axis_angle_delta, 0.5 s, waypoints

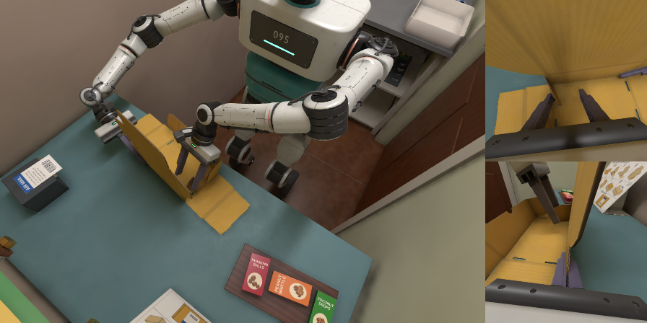R 558 -238 22, 13 84 -52, 99 -15 0, 2. L 535 -63 47, 48 -7 -87, -14 -99 0, 66. Base. Camera 733 247 794, -42 -23 -88, -57 82 6

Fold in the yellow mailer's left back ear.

right position: 0.0 0.0 0.0; rotation: -0.86 -0.51 0.02 0.3; gripper: 0.0
left position: -1.0 4.2 0.4; rotation: -0.11 -0.99 0.02 19.8
base: 0.0 0.0 0.0
